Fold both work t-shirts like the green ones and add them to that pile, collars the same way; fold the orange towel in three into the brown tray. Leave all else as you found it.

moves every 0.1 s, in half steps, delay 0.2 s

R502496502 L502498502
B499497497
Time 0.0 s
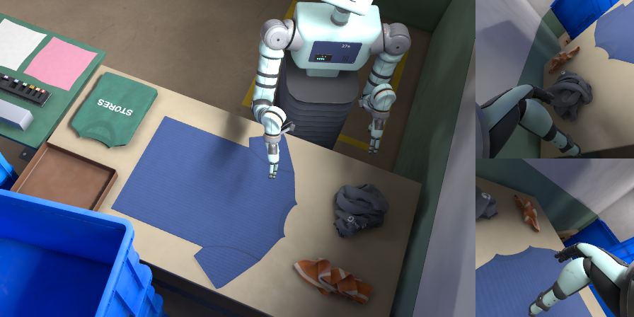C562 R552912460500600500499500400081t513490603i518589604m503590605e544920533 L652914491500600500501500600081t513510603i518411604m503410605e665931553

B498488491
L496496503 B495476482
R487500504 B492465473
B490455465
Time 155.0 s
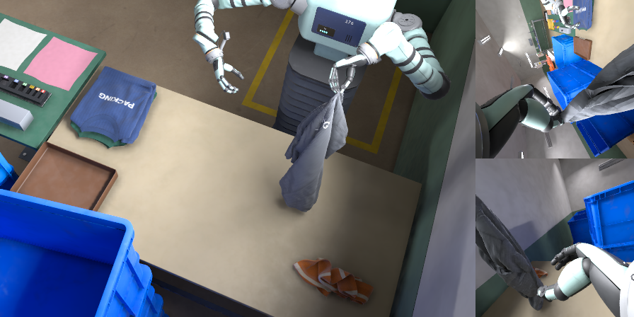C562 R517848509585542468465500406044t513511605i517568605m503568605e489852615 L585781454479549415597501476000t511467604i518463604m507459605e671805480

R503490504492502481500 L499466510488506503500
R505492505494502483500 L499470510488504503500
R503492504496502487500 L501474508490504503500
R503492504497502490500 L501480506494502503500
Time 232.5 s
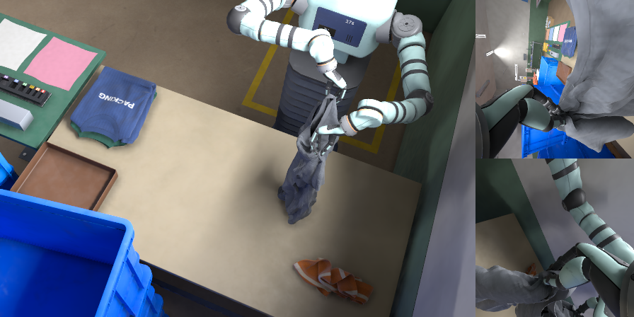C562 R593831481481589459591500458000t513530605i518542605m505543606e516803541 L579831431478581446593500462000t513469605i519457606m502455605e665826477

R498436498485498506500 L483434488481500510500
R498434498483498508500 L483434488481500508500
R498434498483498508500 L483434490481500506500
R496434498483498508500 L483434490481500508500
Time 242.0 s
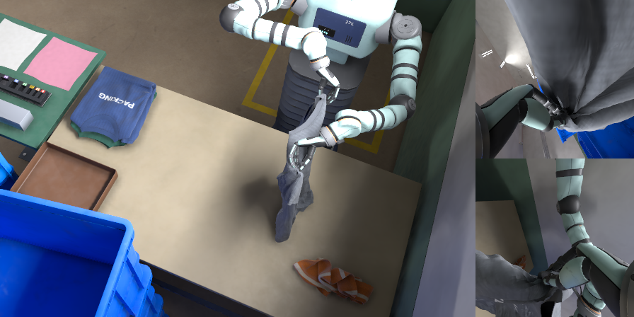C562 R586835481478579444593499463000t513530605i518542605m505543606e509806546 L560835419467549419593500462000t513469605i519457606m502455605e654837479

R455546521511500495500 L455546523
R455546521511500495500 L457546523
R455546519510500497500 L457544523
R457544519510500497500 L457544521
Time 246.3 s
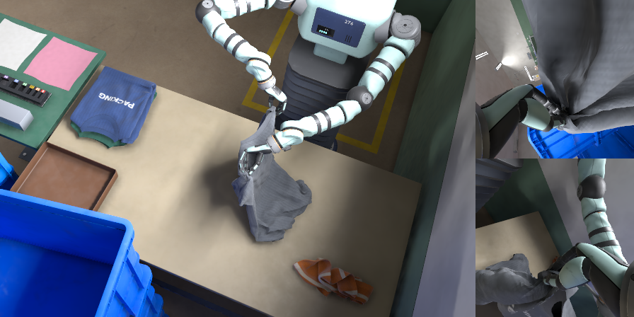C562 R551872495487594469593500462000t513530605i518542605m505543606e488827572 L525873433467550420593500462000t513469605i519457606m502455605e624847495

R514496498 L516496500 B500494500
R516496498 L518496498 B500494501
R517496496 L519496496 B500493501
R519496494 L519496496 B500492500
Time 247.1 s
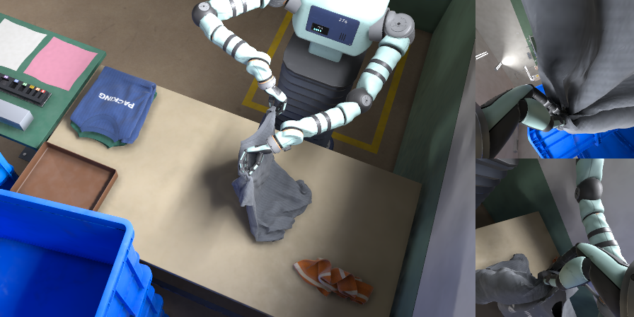C562 R551872496487594469593500462000t513530605i518542605m505543606e484828569 L525872433467550420593500462000t513469605i519457606m502455605e624850494

R525498493 L525496495 B500488501
R527496495 L527496495 B500488501
R527496493 L527496495 B500488500
R527496493 L527496493 B500487500
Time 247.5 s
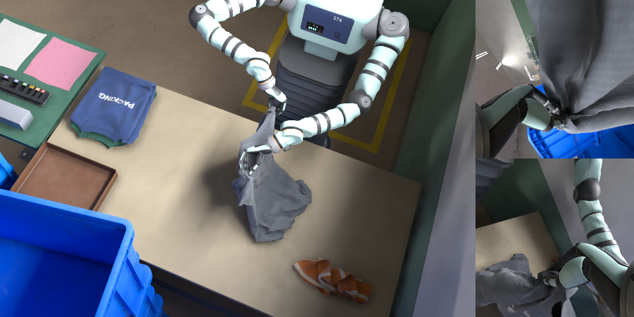C562 R551873495487594469593500463000t513530605i518542605m505543606e482828567 L525873433468550420593500462000t513469605i519457606m502455605e624851494

R529496492 L527496493 B500486501
R527498491 L527498491 B500485501
R529498492 L529498492 B501485500
R529496492 L529496492 B501485500
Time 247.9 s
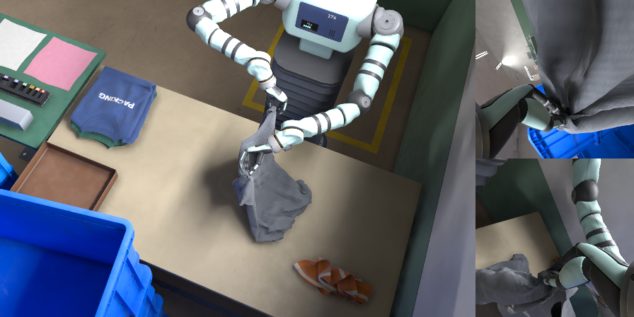C562 R551872495487594469593500463000t513530605i518542605m505543606e480828564 L526873433468550420593500463000t513469605i519457606m502455605e624852495

R529496490 L529496492 B500484501
R531496490 L531496492 B500484501
R533496492498502500500 L531494494 B500484501
R531496492 L533496492 B500484500
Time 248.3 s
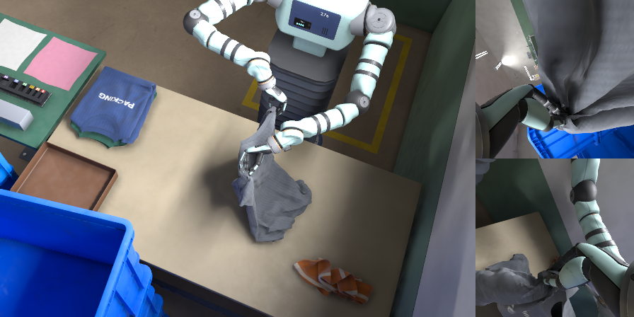C562 R551872495487594469593500463000t513530605i518542605m505543606e478829561 L525873433468550420593500463000t513469605i519457606m502455605e623854496

R531496492 L533498492 B501483500
R531498490 L531496490 B501483501
R531498490 L530496488500502500500 B500483501
R531498490 L529496490 B500483500
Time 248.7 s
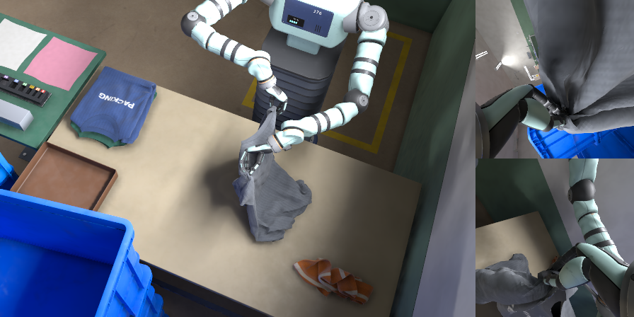C562 R551872495487594468593500462000t513530605i518542605m505543606e475829558 L526872433468550420593500463000t513469605i519457606m502455605e622855497

R533496492 L533496492 B500483500
R533496492 L531496494 B500483501
R533496492 L531496492 B501483501
R531496490 L531496492 B501483501
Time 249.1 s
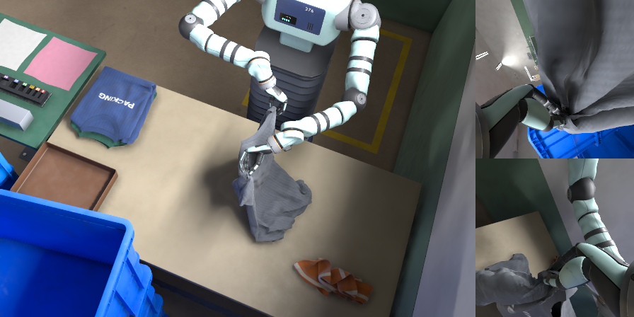C562 R551872495487594468593500462000t513530605i518542605m505543606e474829556 L526873433467550420593500462000t513469605i519457606m502455605e621855499

R530496488 L529498490 B500483501
R529498490 L529498490 B500483500
R529496493 L529496492 B500484500
R529496493 L529494493 B500484501
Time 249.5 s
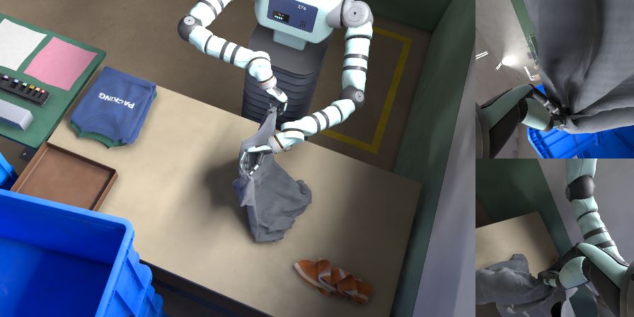C562 R551873495487594468593500463000t513530605i518542605m505543606e472829554 L526873433467550420593500462000t513469605i519457606m502455605e619855502

R531496492500502500500 L529496493 B500484501
R529496492 L529496493 B501485500
R527498493 L527496493 B501486500
R525498491 L525498491 B500486501
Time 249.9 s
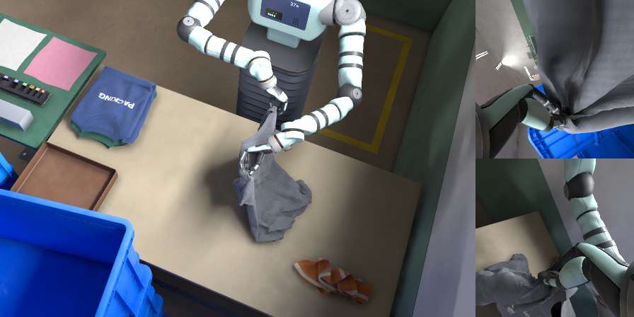C562 R552872495487594468593500462000t513530605i518542605m505543606e472829553 L526873433468550420593500463000t513469605i519457606m502455605e617855504

R525496491 L523498491 B500486501
R525496497 L525494495 B500486500
R523496497 L523494497 B500487500
R521496495 L521496496 B500488501
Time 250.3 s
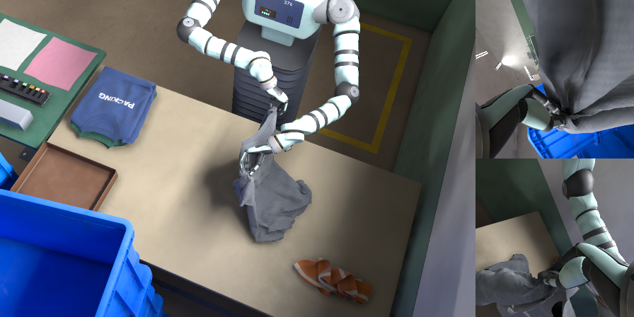C562 R552872495487594469592500462000t513530605i518542605m505543606e472829552 L526873433468550420593500463000t513469605i519457606m502455605e615855506

R521496495 L521498495500502500500 B501488501
R521498495 L521498493 B501488500
R519498494 L517496494 B500490500
R515496496 L514496498 B500491500
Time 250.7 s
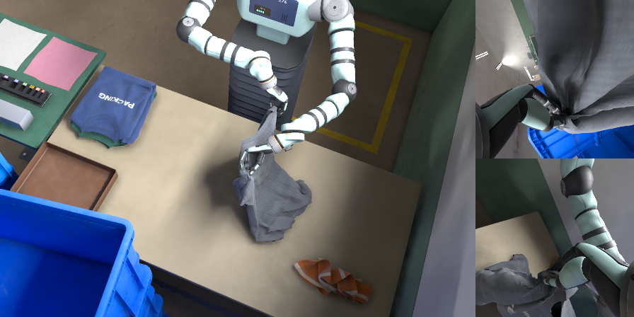C562 R552872495487594468593500462000t513530605i518542605m505543606e472829552 L526873433467550420592500462000t513469605i519457606m502455605e613855508

R516496500 L516494500 B500491500
R516496500 L514494500 B500491501
R512496497 L512496499 B500492501
R510496499 L510496499 B500494500
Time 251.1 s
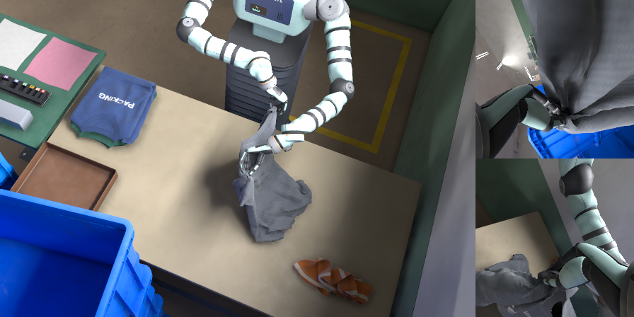C562 R552873495487594469593500462000t513530605i518542605m505543606e472829552 L526872433467550420592500462000t513469605i519457606m502455605e611855510

R508496499 L508498497 B500495500
R508496499 L510498497 B500495500
R508498499 L508496501 B500495500
R506496501 L504494502
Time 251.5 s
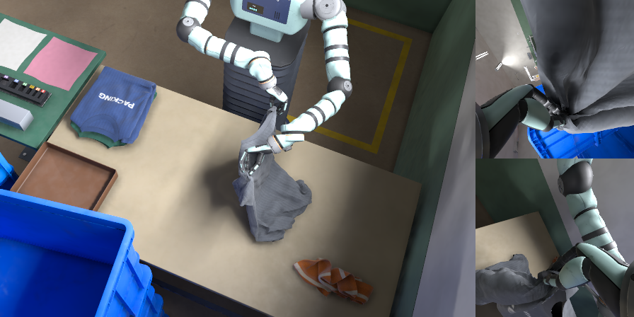C562 R551872495487594468593500462000t513530605i518542605m505543606e472829552 L526873433467550420593500462000t513469605i519457606m502455605e609855512

L501494504 B500498500
R501496504
L502496502
hold
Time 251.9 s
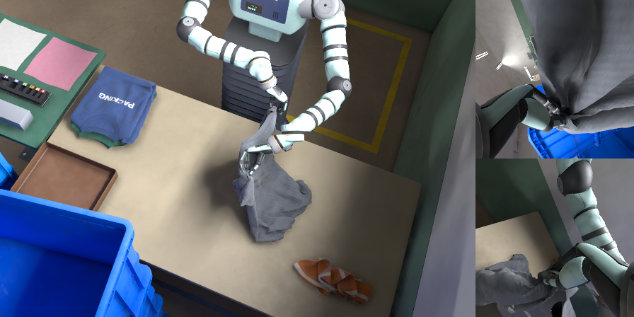C562 R551872495487594468593500462000t513530605i518542605m505543606e472829552 L526873433467550420593500462000t513469605i519457606m502455605e609855512

hold
hold
L497496506
hold
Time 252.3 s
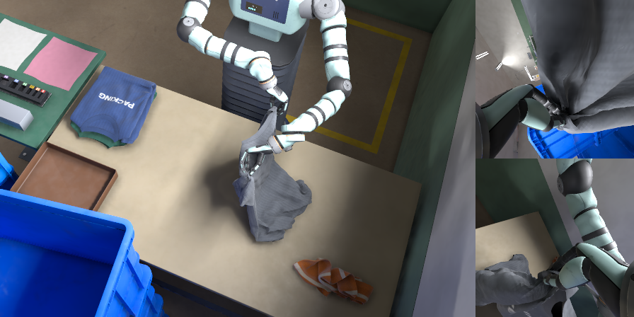C562 R552872495487594468593500462000t513530605i518542605m505543606e472829552 L526873433467550420593500462000t513469605i519457606m502455605e609855512

hold
hold
hold
hold
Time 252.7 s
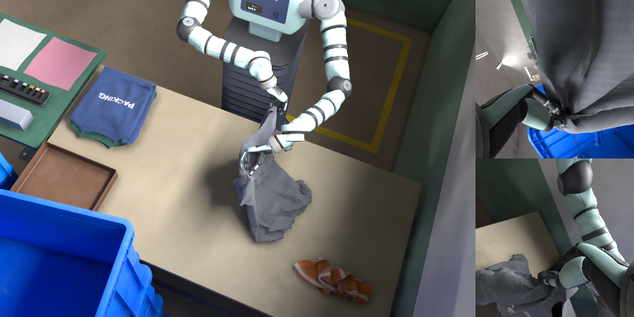C562 R552872495487594468593500462000t513530605i518542605m505543606e472829552 L526873433467550420593500462000t513469605i519457606m502455605e609855512

hold
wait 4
Re500504500 Le496502498
Re500506498 L500494504e498506498
Re500506498 Le499508496
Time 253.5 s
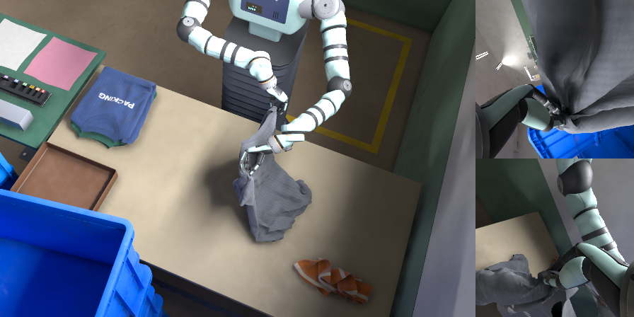C562 R552872495487594468593500462000t513530605i518542605m505543606e472829552 L526873433467550420593500462000t513469605i519457606m502455605e609855512

R500494504e500506498 Le499508496
Re500510498 Le499510494
Re500510498 Le499512494
R498494504e500512498 Le499516492
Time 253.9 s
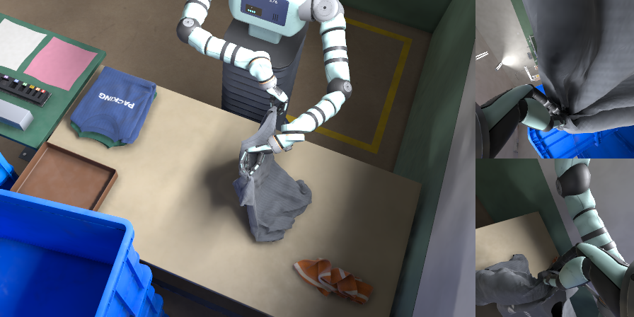C562 R552872495487594468593500462000t513530605i518542605m505543606e472830552 L526872433467550420593500462000t513469605i519457606m502455605e609857512

Re500512498 Le499516490
Re500516496 L497494506e499518490
Re500516496 Le499516490
Re500514496 Le499516490
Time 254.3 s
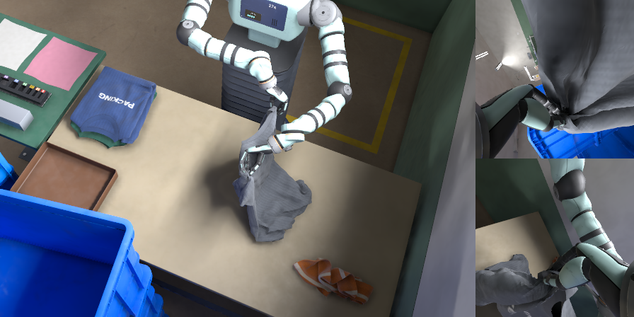C562 R552872495487594468593500462000t513530605i518542605m505543606e471832552 L526873433467550420593500462000t513469605i519457606m502455605e610860510

R500494504e500514496 L500494504e499518490
Re500516496 Le499520490
Re500518496 Le499520488
Re501518494 Le497520488
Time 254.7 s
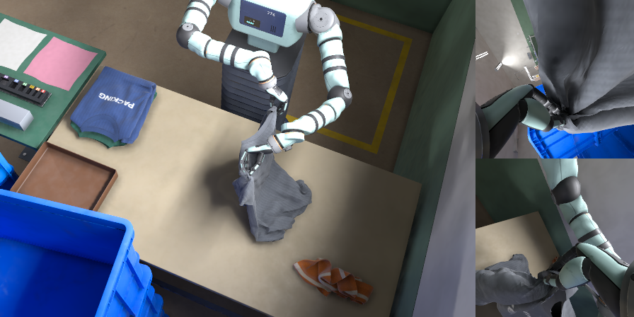C562 R551872495487594468593500462000t513530605i518542605m505543606e471835551 L526872433467550420593500462000t513469605i519457606m502455605e611864508

Re501518494 Le497520488
Re501518494 Le497520488
Re501520494 Le497522488
Re503520494 Le497522488
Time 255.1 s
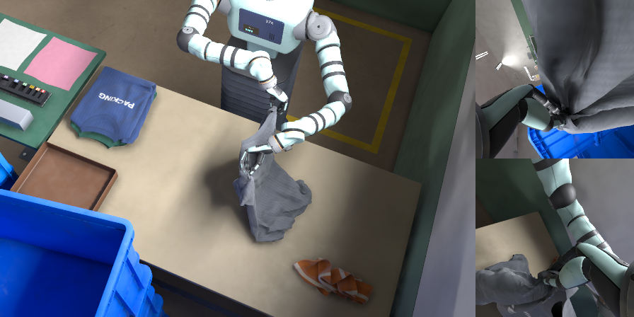C562 R552872495487594468593500462000t513530605i518542605m505543606e471839550 L526872433467550420593500462000t513469605i519457606m502455605e612869506

Re503520494 Le496520487
Re503518494 Le496520487
Re503518494 Le496520487
Re503520494 Le496522487
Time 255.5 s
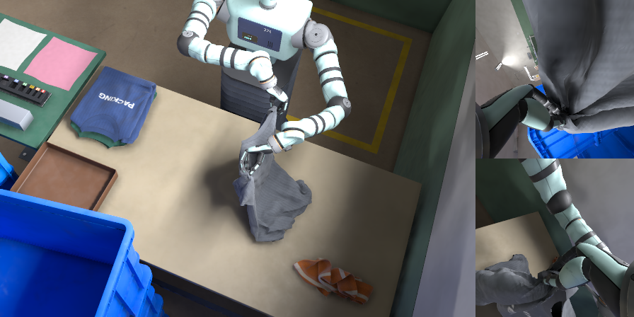C562 R552872495487594468593500462000t513530605i518542605m505543606e471843549 L526872433467550420593500462000t513469605i519457606m502455605e612873503

Re503522492 Le496522487
R500498504e503522492 Le496522487
Re503520492 Le494522487
Re503518494 L500498504e494518487
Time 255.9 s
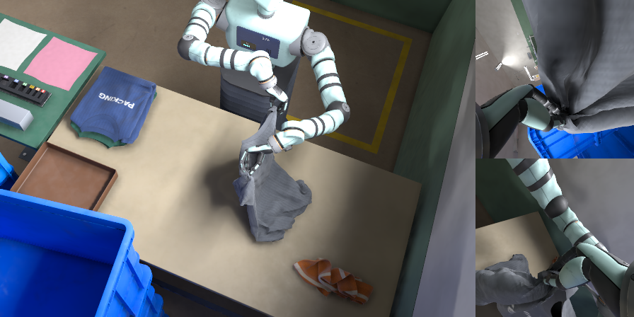C562 R552872495487594468593500462000t513530605i518542605m505543606e472847548 L526872433467550420593500462000t513469605i519457606m502455605e612878500

Re503516494 Le495514491
Re500514496 Le495512493
R499500506e500512496 L500498504e495512493
R498502504e500512496 Le495510493
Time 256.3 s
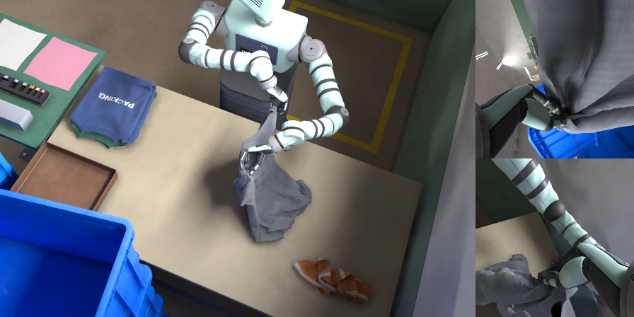C562 R552872495487594468593500462000t513530605i518542605m505543606e472851546 L526872433467550420593500462000t513469605i519457606m502455605e611882498

Re498510498
hold
hold
hold
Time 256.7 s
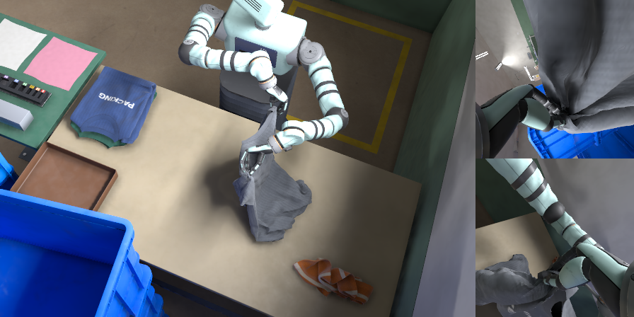C562 R552872495487594468593500462000t513530605i518542605m505543606e472852546 L526872433467550420593500462000t513469605i519457606m502455605e611883497

L498500504
hold
hold
hold
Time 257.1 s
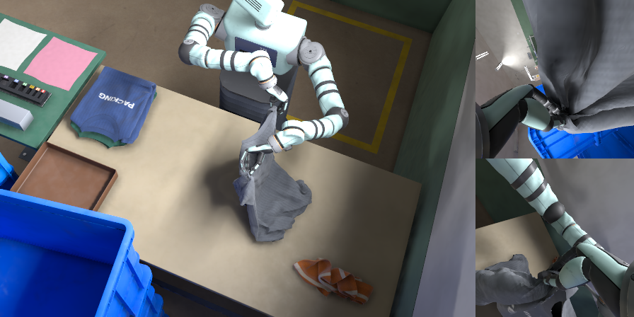C562 R552872495487594468593500462000t513530605i518542605m505543606e472852546 L526872433467550420593500462000t513469605i519457606m502455605e611883497

hold
hold
hold
hold
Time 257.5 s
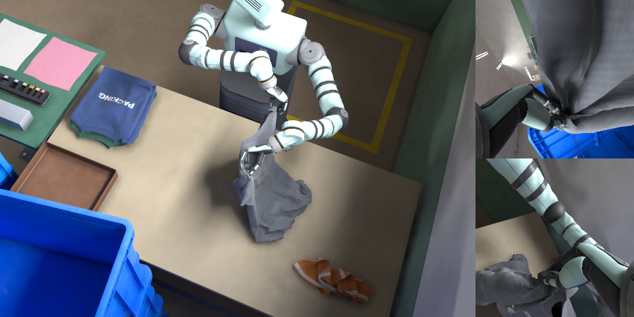C562 R552872495487594468593500462000t513530605i518542605m505543606e472852546 L526872433467550420593500462000t513469605i519457606m502455605e611883497

hold
hold
hold
hold
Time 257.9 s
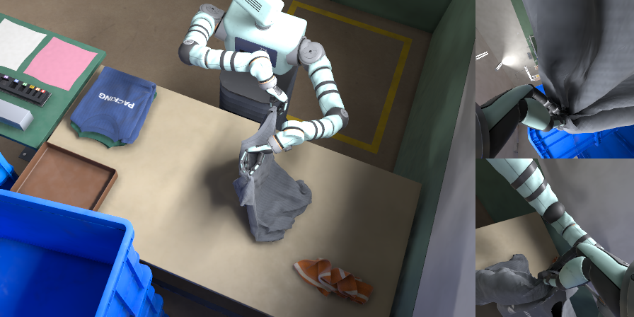C562 R552872495487594468593500462000t513530605i518542605m505543606e472852546 L526872433467550420593500462000t513469605i519457606m502455605e611883497

hold
R493502507 L493502507
R487510508502500500500 L487510508502500498500
R481516510502500498500 L481516510504500499500
R474518511502500498500 L476518511504500499500
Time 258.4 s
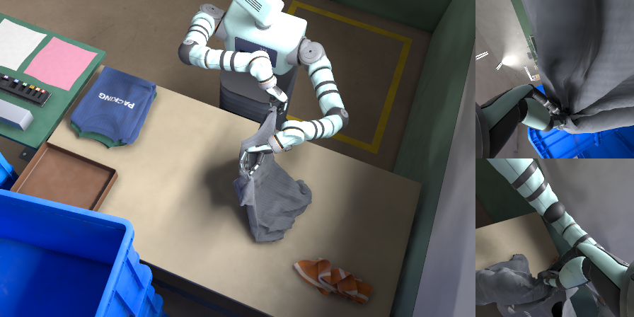C562 R551873495487594468593500462000t513530605i518542605m505543606e472852546 L525873433467550420593500462000t513469605i519457606m502455605e611883497

R470524514504500499500 L472522515504500497500
R468528516504500499500 L468528516504500497500
R464532516504500499500 L464532518506500497500
R460536517506500499500 L459536519508500497500
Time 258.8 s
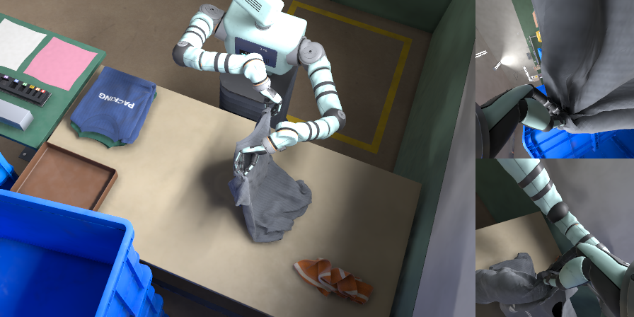C562 R546878497488595470593500462000t513530605i518542605m505543606e465855546 L521878435468553422593500462000t513469605i519457606m502455605e608884496

R455540521506500497500 L455540519508500497500
R453544520506500497500 L453544520508500497500
R451546520506500499500 L453546522509500495500
R453546520506500499500 L455544523509500495500
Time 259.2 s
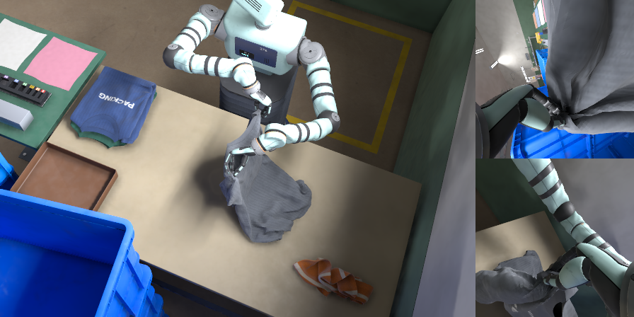C562 R538886501490596474593499462000t513530605i518542605m505543606e455861548 L512887438469558425593500462000t513469605i519457606m502455605e603887496

R453544520506500499500 L455544523508500497500
R453546520506500499500 L453544520508500497500
R453546520506500497500 L453544520508500497500
R453546520508500497500 L455544523508500497500
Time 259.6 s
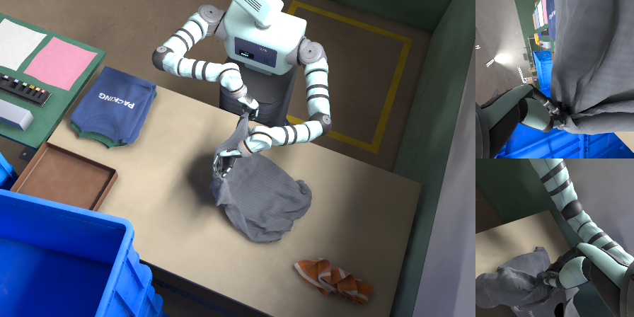C562 R527897505491597478593500462000t513530605i518542605m505543606e445869552 L502898443471564429593500462000t513469605i519457606m502455605e596891495

R453546520508500499500 L455546521509500495500
R455546521506500499500 L457546521509500495500
R455546521506500499500 L457546521506500497500
R455546519506500499500 L457544521506500499500
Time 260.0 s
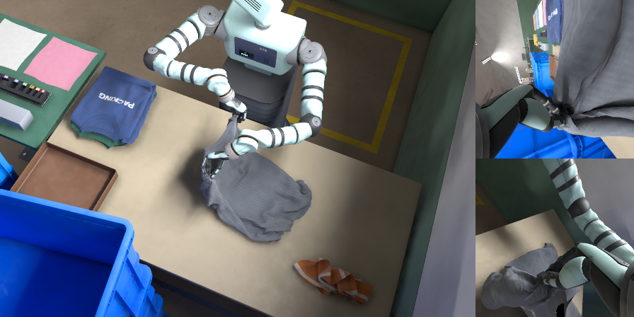C562 R517908509493598483593500462000t513530605i518542605m505543606e435878559 L491909446473570434593500462000t513469605i519457606m502455605e587894496

R455548519506500497500 L457546521506500499500
R457548519506500497500 L457546521504500497500
R457548519506500499500 L457546521504500497500
R457548519506500499500 L457546521506500499500
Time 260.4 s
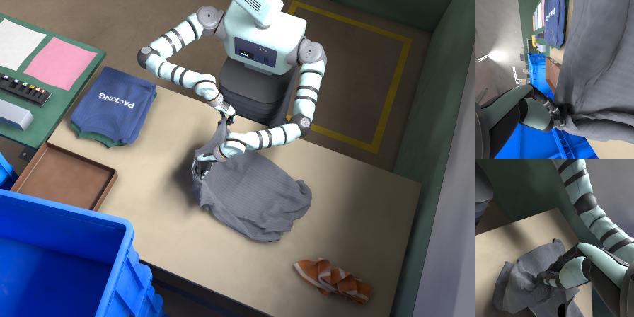C562 R507919513496599488593499462000t513530605i518542605m505543606e428886567 L481920451475574438593500462000t513469605i519457606m502455605e578898498

R457548519506500499500 L457546521506500499500
R457546519506500499500 L459546521506500497500
R462544517506500499500 L461542519506500499500
R464542516506500499500 L466540518504500499500
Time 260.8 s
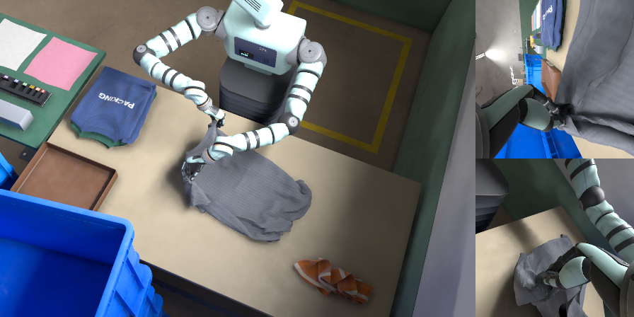C562 R497931517497600492593500462000t513530605i518542605m505543606e422893575 L471931455476577441593500462000t513469605i519457606m502455605e567901502

R468536514506500499500 L470536516504500499500
R472532513504500499500 L474530515504500499500
R478528511504500499500 L478524513502500498500
R483522510 L482522512502500498500
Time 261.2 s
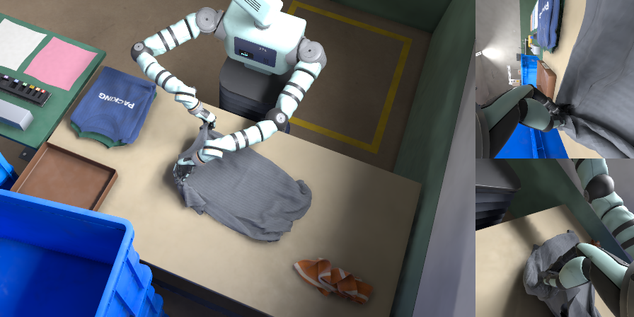C562 R488941520499600497593500462000t513530605i518542605m505543606e419898583 L463941458478580445593500462000t513469605i519457606m502455605e556903508

R485518508502500500500 L487516508
R489512507502500500500 L493510509502500500500
R496506503 L499504508
hold
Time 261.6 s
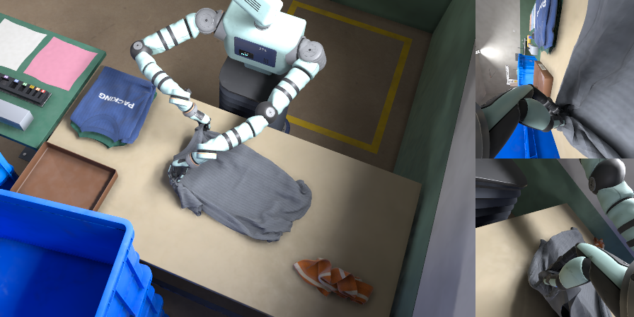C562 R483947522500600499593500462000t513530605i518542605m505543606e417900587 L458947460478582447593500462000t513469605i519457606m502455605e547901515

hold
hold
hold
L507496505
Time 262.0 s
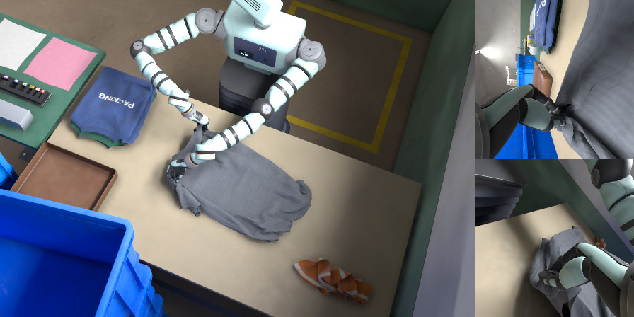C562 R482948523500600500593500462000t513530605i518542605m505543606e417901588 L457948460478582447592500462000t513469605i519457606m502455605e544900517

hold
hold
hold
hold
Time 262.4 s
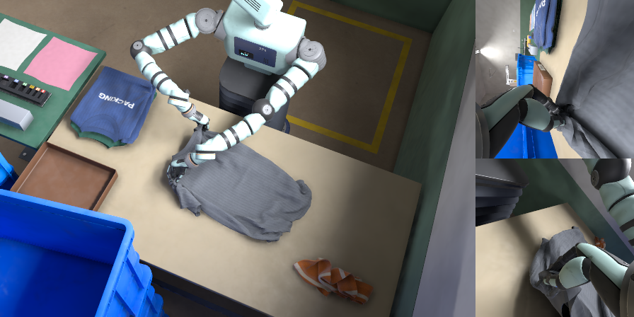C562 R482948523500600500593500463000t513530605i518542605m505543606e417901588 L457948460478582447593500462000t513469605i519457606m502455605e545900516

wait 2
B500496500
B500484500
L503496506 B500468501
B500456501
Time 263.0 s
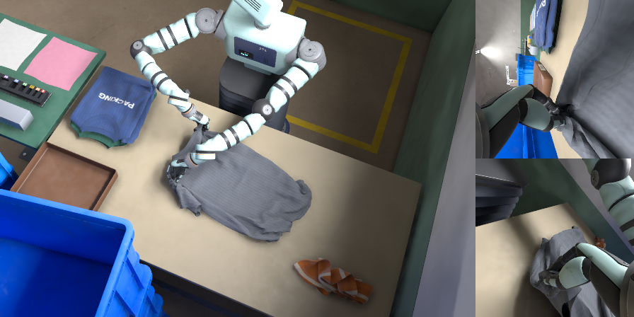C562 R482948523500600500593500463000t513530605i518542605m505543606e417901588 L456948460478582447593500462000t513469605i519457606m502455605e544900517

B500450501
B500451501
B500459501
B500472501
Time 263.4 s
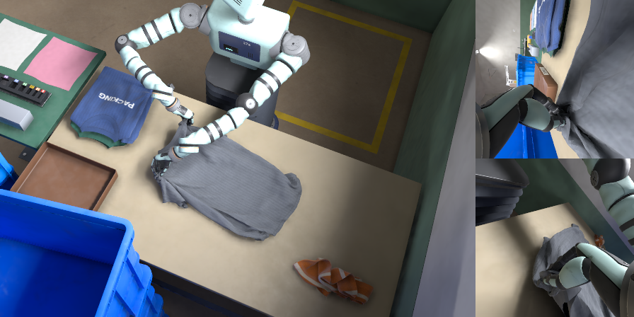C562 R462948531500600500593500463000t513530605i518542605m505543606e400901595 L437948468479582447593499462000t513469605i519457606m502455605e528900523

B500488500
hold
hold
hold
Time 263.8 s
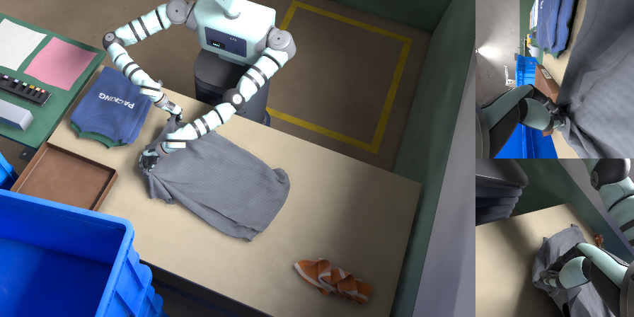C562 R454948534500600500593500463000t513530605i518542605m505543606e389901598 L428948471479582447593499462000t513469605i519457606m502455605e517901527

hold
hold
hold
hold
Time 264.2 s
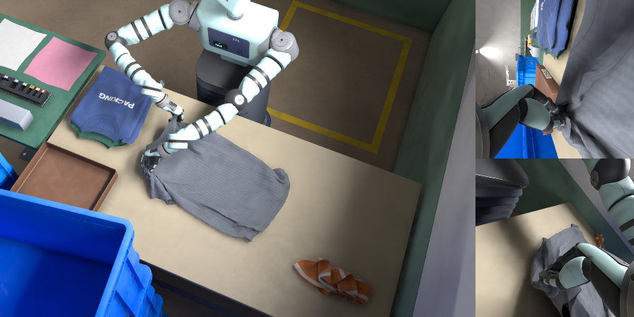C562 R454948534500600500593500463000t513530605i518542605m505543606e389901599 L429948472479582447593500462000t513469605i519457606m502455605e517900528

hold
hold
hold
hold
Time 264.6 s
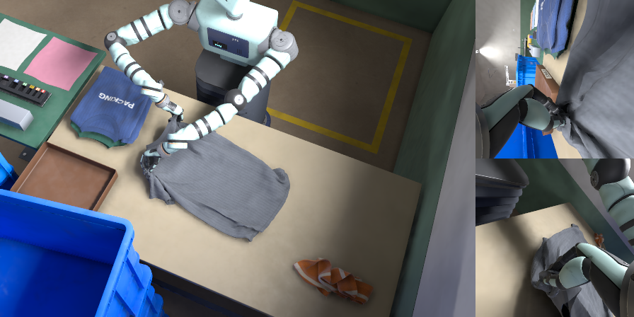C562 R454948534500600500593500463000t513530605i518542605m505543606e389901599 L429948471479582447593500462000t513469605i519457606m502455605e517900528

hold
hold
R504498500 L507498505
R502510500e500516496 L505510505e500522498
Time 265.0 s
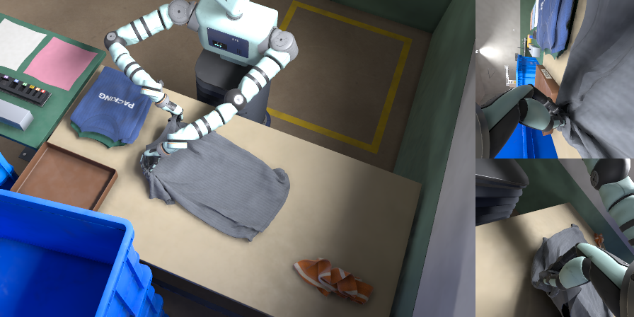C562 R454948534500600500593500463000t513530605i518542605m505543606e389901599 L429948471479582447593500462000t513469605i519457606m502455605e517900528

R502528500e497536494 L505528505502500500500e505554491
R502542500502500500500e493548491 L504546502e508576487
R500544500e491550491 L502546498e508582485
R502538500e489546491 L504536500e510580483
